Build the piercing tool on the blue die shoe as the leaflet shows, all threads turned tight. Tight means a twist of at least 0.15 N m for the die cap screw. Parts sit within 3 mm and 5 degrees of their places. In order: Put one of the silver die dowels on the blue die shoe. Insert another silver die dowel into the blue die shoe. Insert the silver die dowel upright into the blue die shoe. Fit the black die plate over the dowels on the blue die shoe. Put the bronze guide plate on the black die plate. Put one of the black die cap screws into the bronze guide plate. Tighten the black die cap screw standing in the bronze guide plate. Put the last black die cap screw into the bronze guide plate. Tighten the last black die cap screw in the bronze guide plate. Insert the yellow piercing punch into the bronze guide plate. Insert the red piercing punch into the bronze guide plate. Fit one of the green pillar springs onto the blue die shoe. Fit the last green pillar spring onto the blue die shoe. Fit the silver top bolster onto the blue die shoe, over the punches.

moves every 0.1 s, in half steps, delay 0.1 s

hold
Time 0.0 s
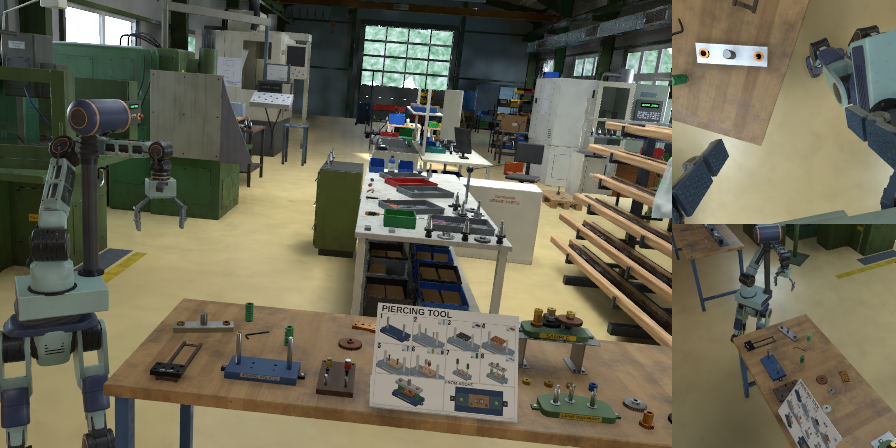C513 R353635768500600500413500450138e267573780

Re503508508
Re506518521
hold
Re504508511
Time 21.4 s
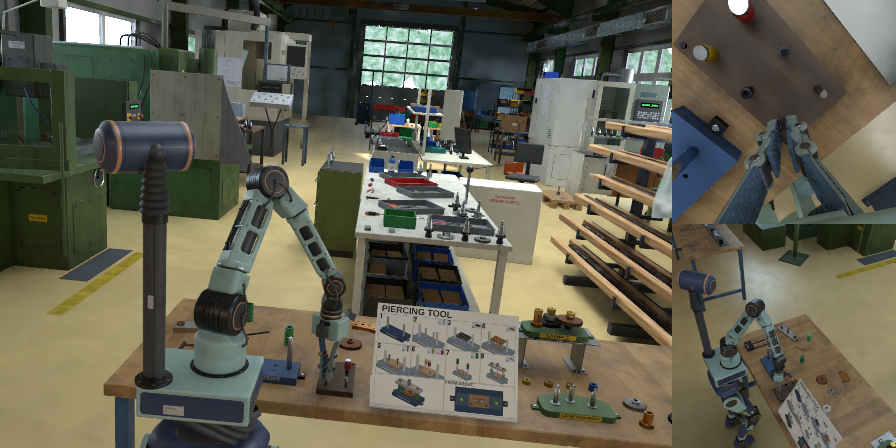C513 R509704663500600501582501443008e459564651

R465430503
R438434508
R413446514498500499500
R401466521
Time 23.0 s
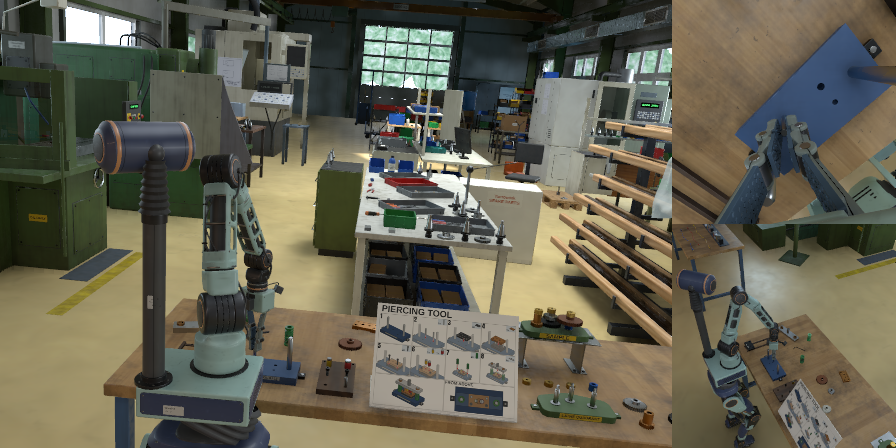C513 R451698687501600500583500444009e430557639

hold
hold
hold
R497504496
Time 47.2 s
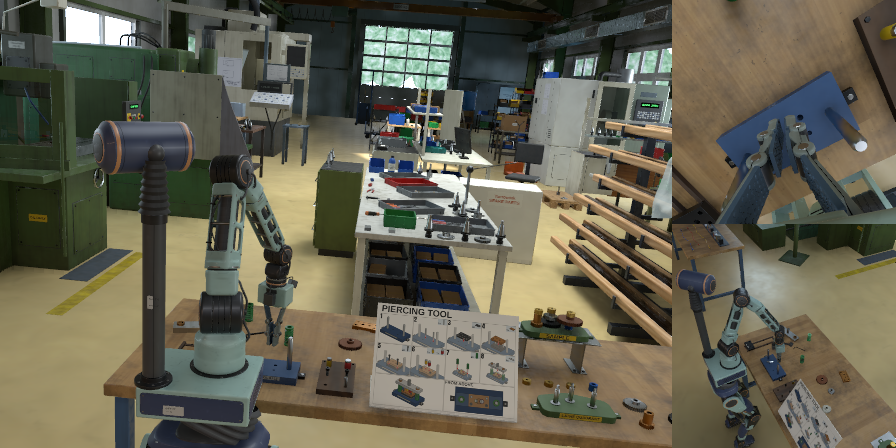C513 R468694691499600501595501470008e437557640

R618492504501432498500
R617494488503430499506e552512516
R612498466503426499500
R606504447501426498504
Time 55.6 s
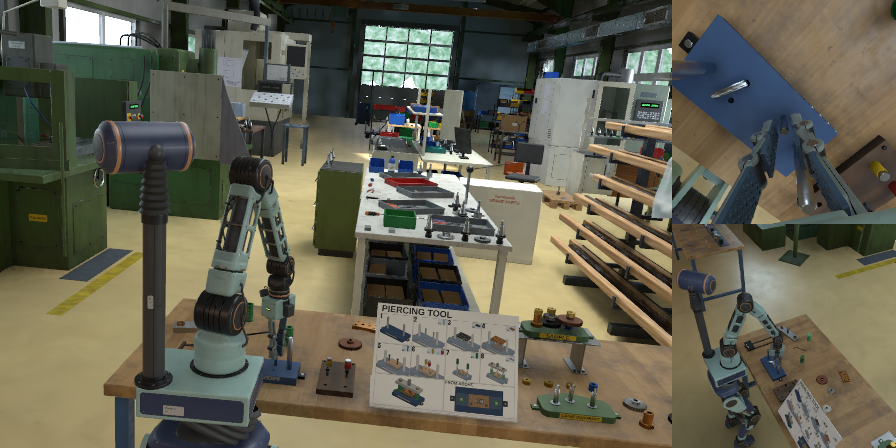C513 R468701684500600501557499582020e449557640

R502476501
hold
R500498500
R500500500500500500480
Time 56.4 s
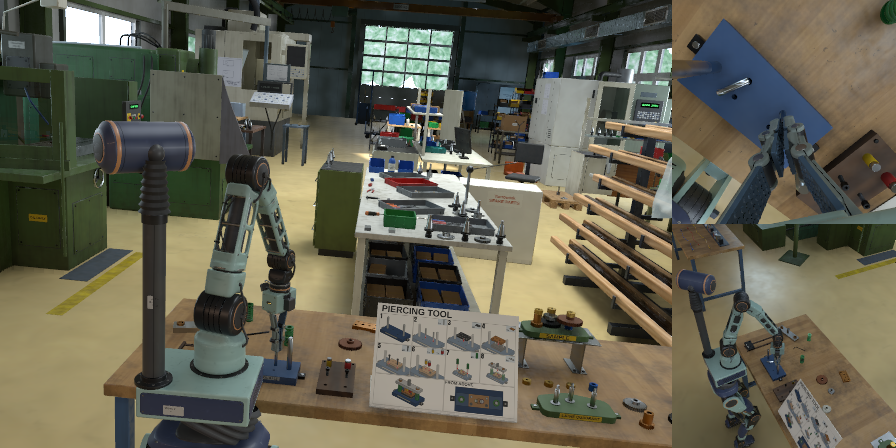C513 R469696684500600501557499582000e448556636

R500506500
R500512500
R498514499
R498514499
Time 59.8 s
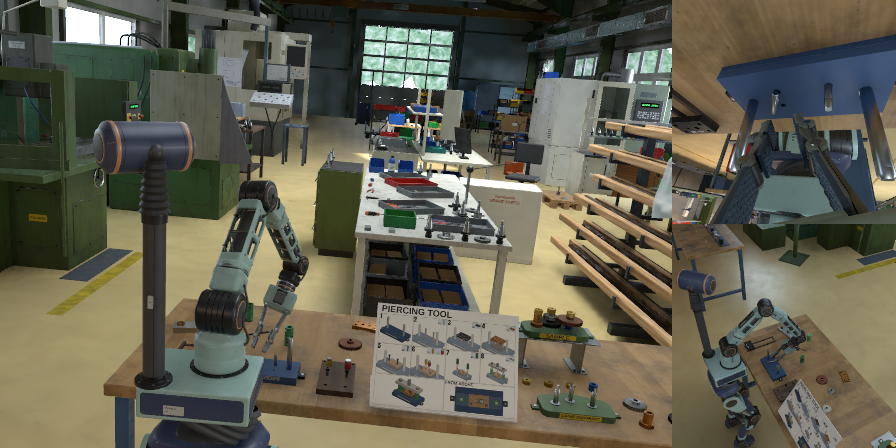C513 R455697686468575442595525480025e451578672

R480516504452536485500
R488516503460526485500
R493516501470518488500
R496510498485510495500
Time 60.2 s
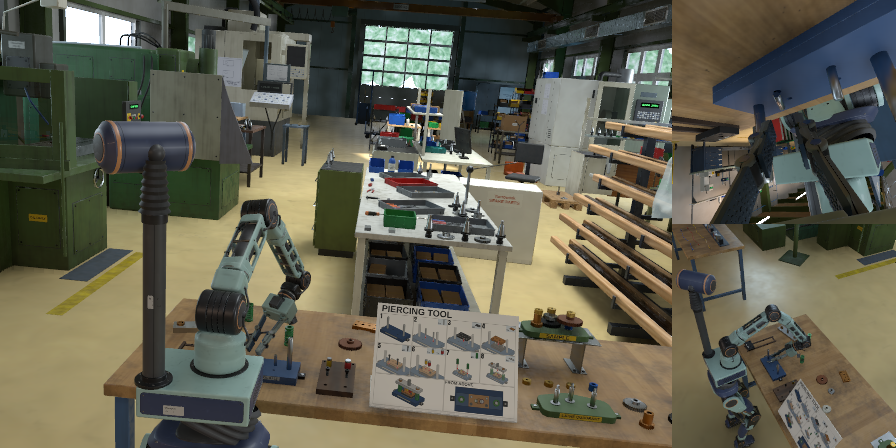C513 R452700687460557428588503453025e451594685

hold
R500500500
hold
R500502500
R500508500501498498500
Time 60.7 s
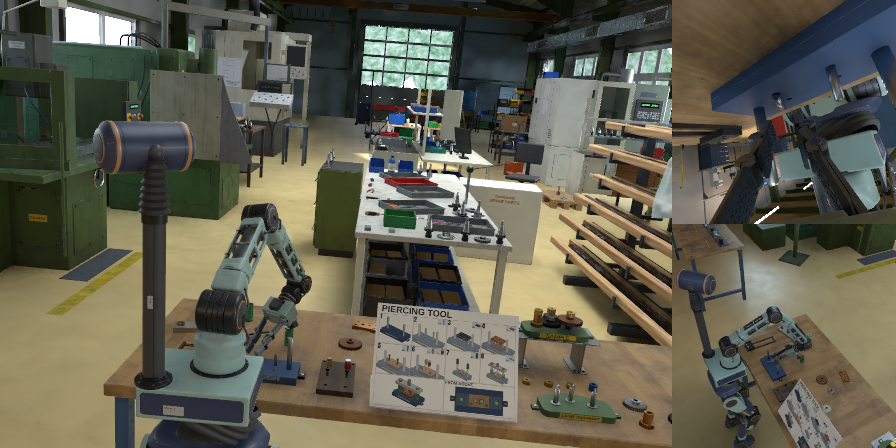C513 R451701687458554427587500450025e451598687

R498516499
R498518499500498500500
R500516500
R502516501
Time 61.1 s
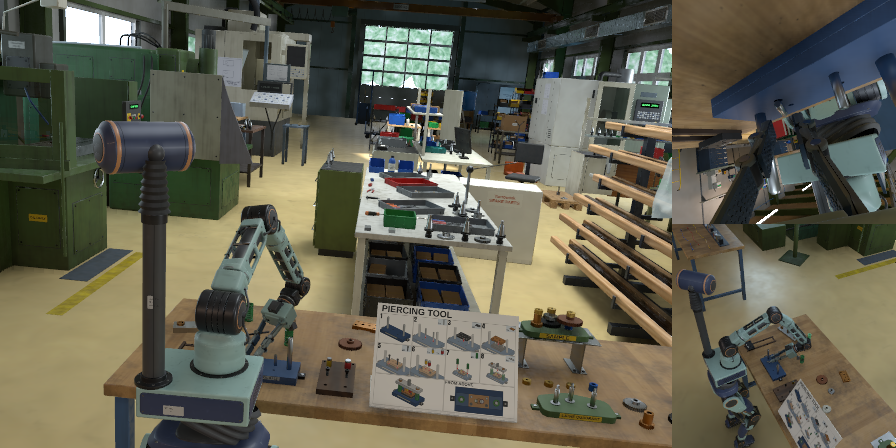C513 R451704686459555427587500451025e451600688

R500516500
R500510500
hold
hold
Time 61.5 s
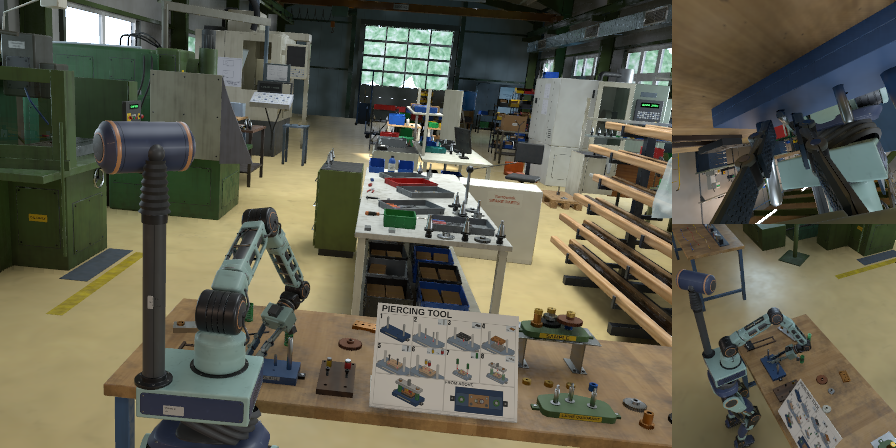C513 R451707687459554427587500451025e451602689

hold
R500502500
R500504500
R500504500
R500504500
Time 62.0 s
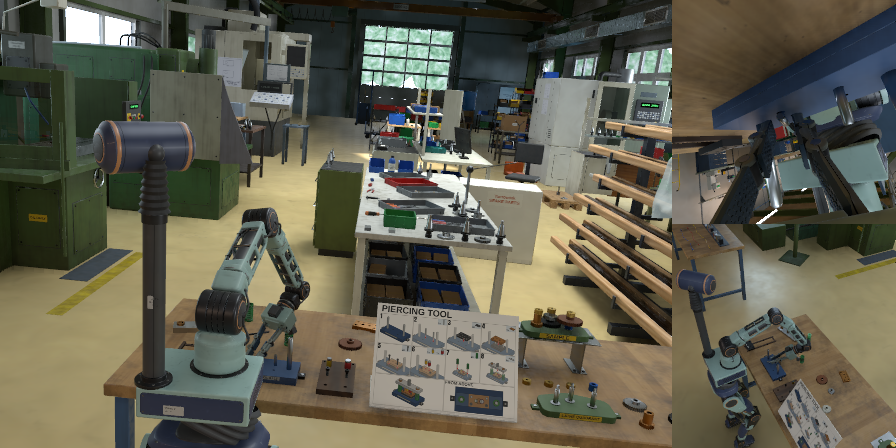C513 R451707687459555427587500451025e451602689

R500504500
R500504500
hold
R500504500
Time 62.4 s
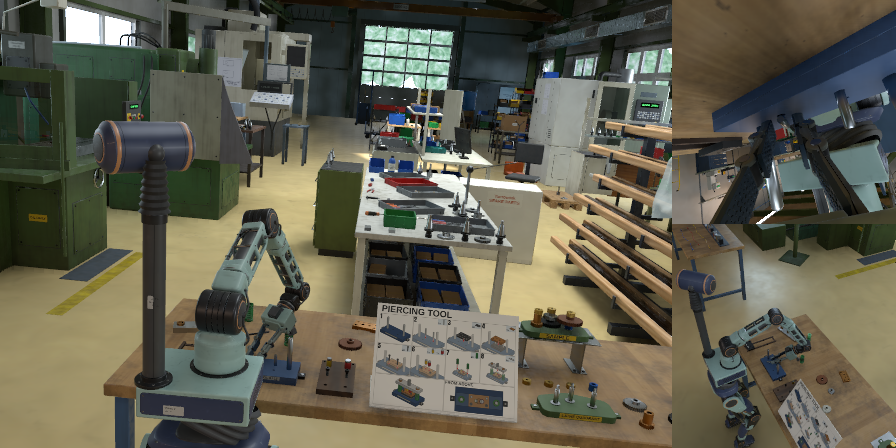C513 R451708687459555427587500451025e451603689

hold
R500500500
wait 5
R500500500500500500475
hold
hold
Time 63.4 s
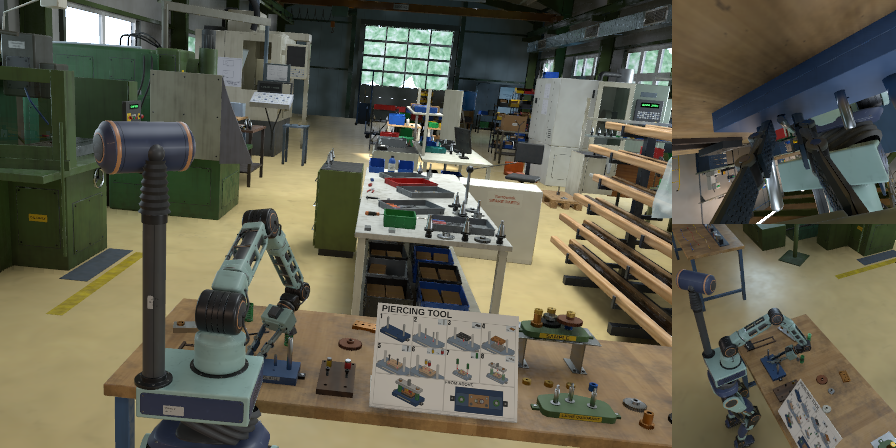C513 R451708687459555427587500451024e451603689

hold
hold
hold
hold
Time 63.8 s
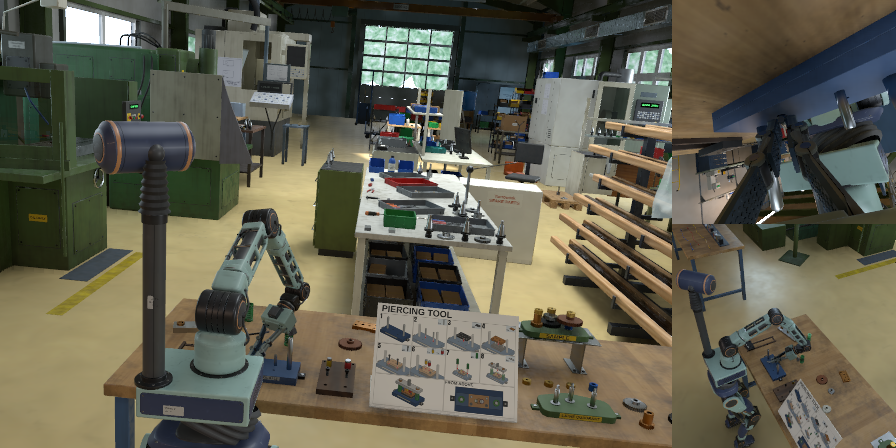C513 R451708687459555427587500451009e451603689

hold
R500484500
R500466500
R500444500502498501500
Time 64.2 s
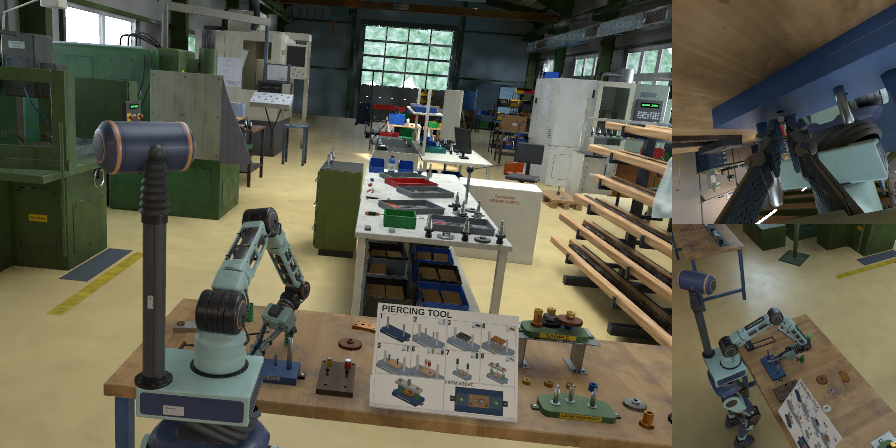C513 R451706687459555427587500451009e451602689

R500436500507494508500
R503456499522484524500
R505482498536472540500
R504498500543466545500
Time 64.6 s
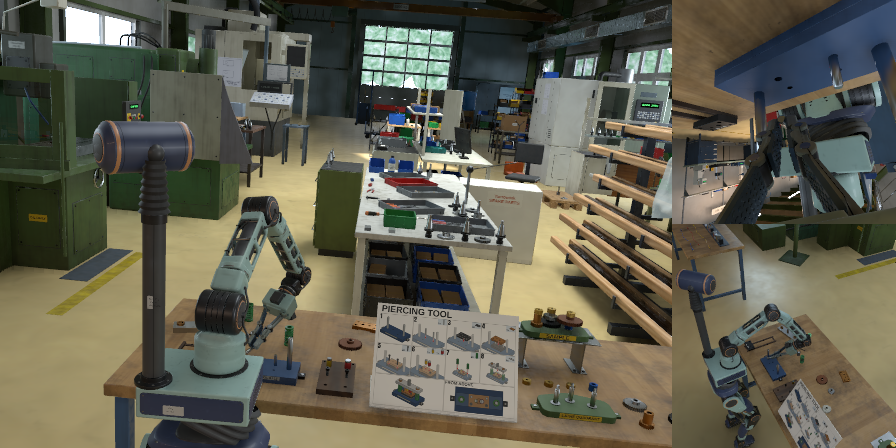C513 R451695686459559430590516460009e452592683

R504500500544464546500
R503500499545464544500
R504502500549462541500
R504502500550460540500
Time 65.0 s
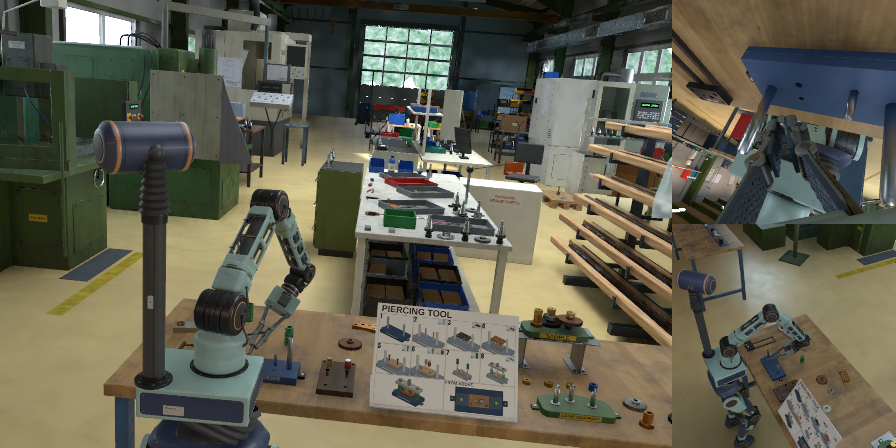C513 R452695686455566440584554497009e459585676

R504502500549458537500
R503502499550458535500
R503500499548458534500
R504500500549454533500
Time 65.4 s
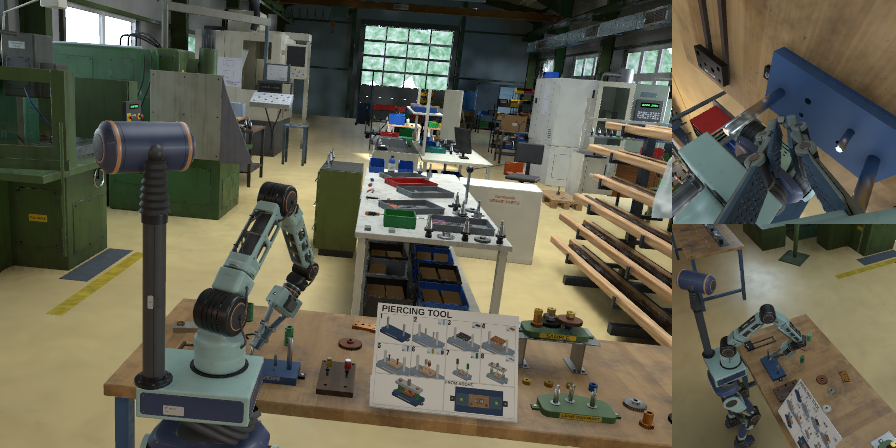C513 R453696686453574452560566544009e465578667

R504502502550454531500
R502502501551454527500
R503502499552454525500
R504502500550452524500
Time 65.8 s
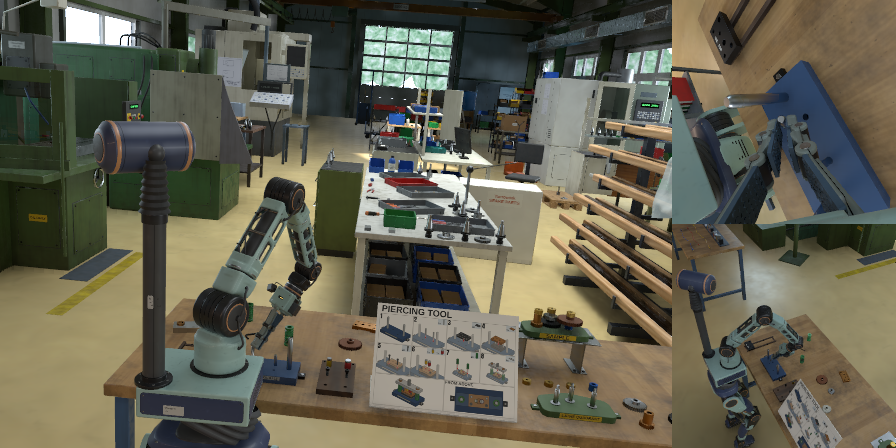C513 R454696686451580465524551583009e470574659

R504504500549452522500
R502504501550452520500e514486467
R500504500548456516500
R500504500537464511500
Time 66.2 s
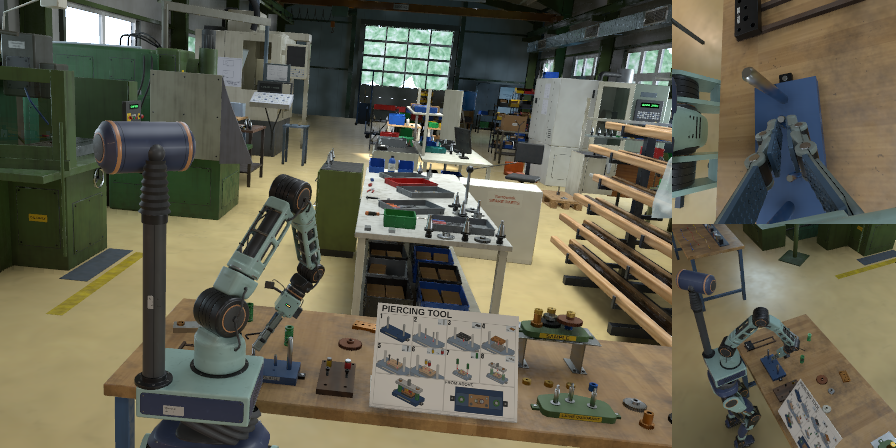C513 R455697686448583478486517597009e475571651

R503502499528472507500
R502502501516484503500
hold
R500500500
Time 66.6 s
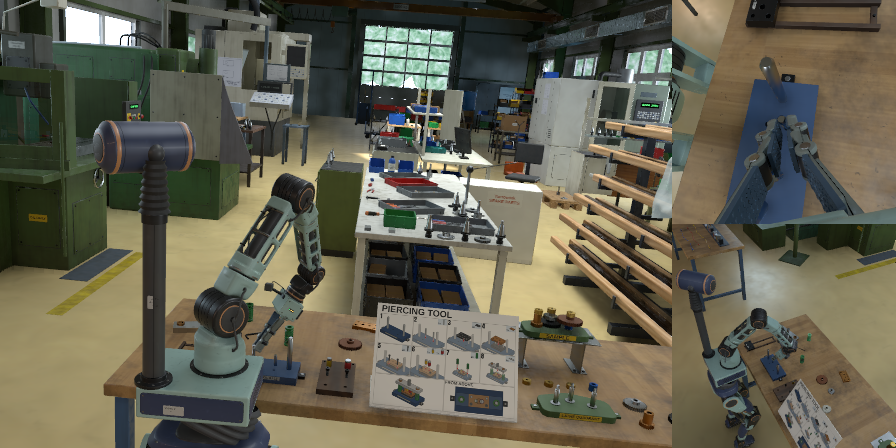C513 R455698686448584484469499595009e477569647

hold
hold
R500504500
R500508500
R500510500
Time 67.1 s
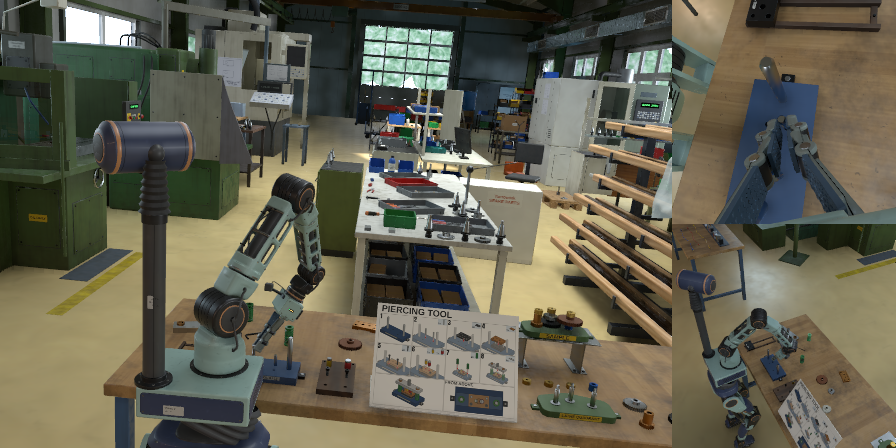C513 R455698686448584484469499595009e477570647

R500508500
R500508500
R498508499
R498508499
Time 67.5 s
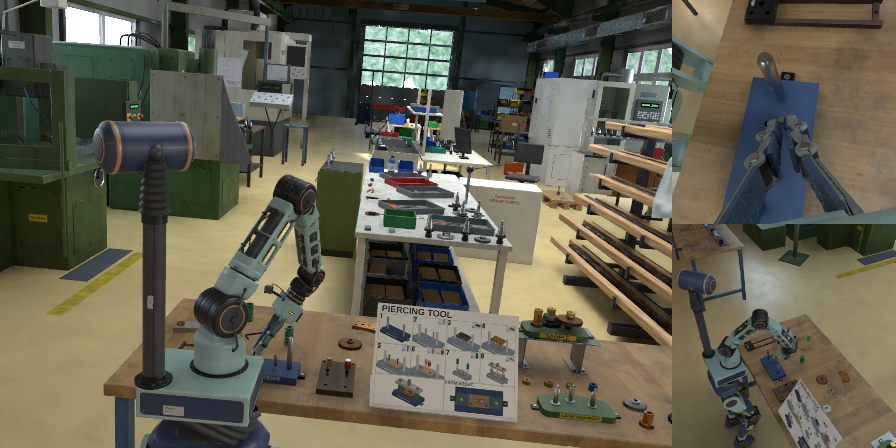C513 R455700686448584484469499595009e478571648

R500508500
R500510500
R500514500
hold
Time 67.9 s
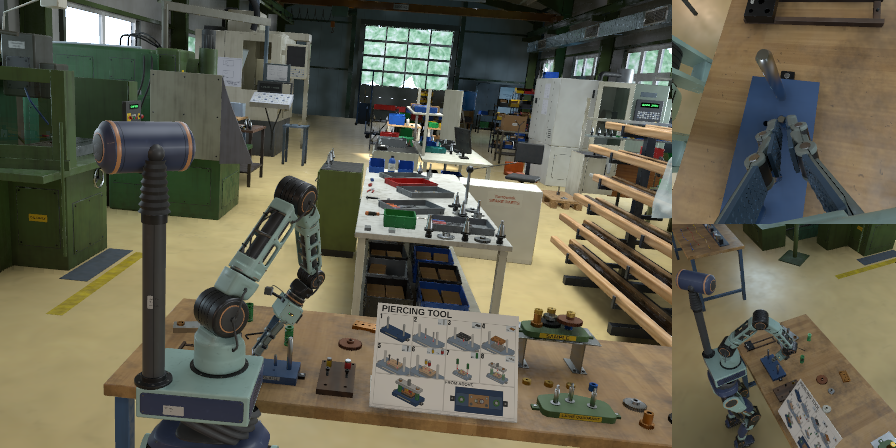C513 R455701686448584484469499595009e479571649

hold
hold
R500500500500500500500
hold
hold
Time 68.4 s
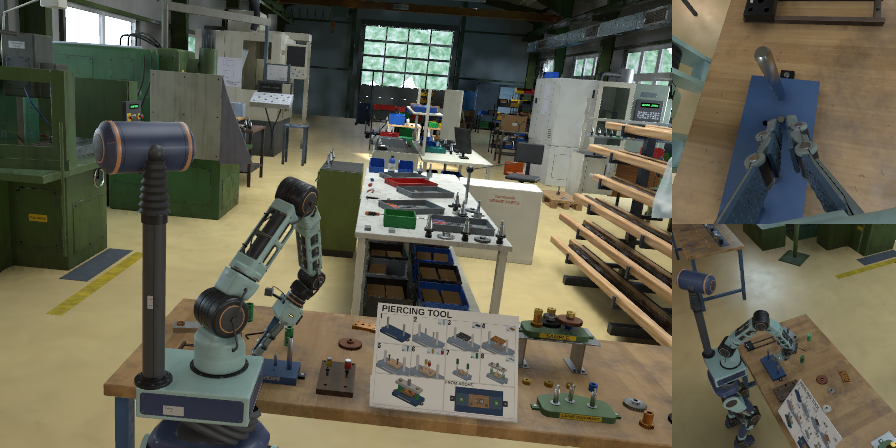C513 R455702686447583483469499595009e479572649

hold
R500500500500500500513
hold
hold
hold
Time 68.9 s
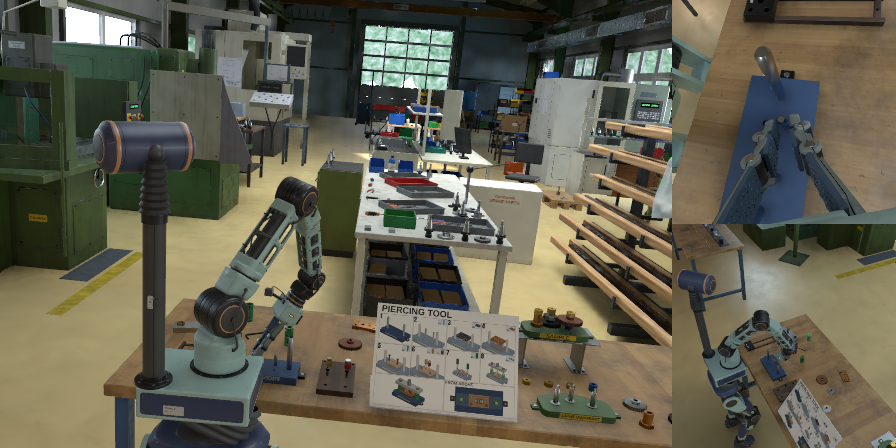C513 R455702686447583483469499595021e479572649

R500494500501500498500
R500478500501500494500
R498468499506496483488
R494472499515492465500
